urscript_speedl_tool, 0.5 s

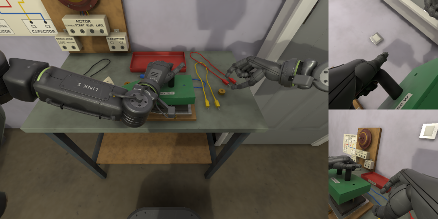R 196 301 339, -64 77 6, -33 -34 88, 15, tips 13 20 104, 13 59 105, 5 37 63, -8 34 55, -18 33 50. L 11 331 400, 24 68 70, -24 74 -63, 0, tips 57 -79 67, 19 -42 64, 4 -40 61, -10 -38 58, -24 -39 54. Base. Head 0 52. Camera 452, 0 79 61, 100 0 0

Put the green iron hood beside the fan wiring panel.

speedl(in_tool([0.000, 0.000, 0.000, 0.00, 0.00, 0.00]), a=5) # right
rq_move(207) # right
set_thumb([0.000, 0.000, 0.000]) # right
set_index([0.000, 0.000, 0.000]) # right
set_middle([0.000, 0.000, 0.000]) # right
set_ring([0.000, 0.000, 0.000]) # right
set_little([0.000, 0.000, 0.000]) # right
speedl(in_tool([0.000, -0.003, -0.002, 0.00, 0.00, 0.00]), a=5) # left
rq_move(255) # left
set_thumb([0.000, 0.000, 0.000]) # left
set_index([0.000, 0.002, -0.002]) # left
set_middle([0.000, 0.000, 0.000]) # left
set_ring([0.000, 0.001, -0.002]) # left
set_little([0.000, 0.000, 0.000]) # left
set_base([0.000, 0.000, 0.000])
set_head([0.00, 0.00])
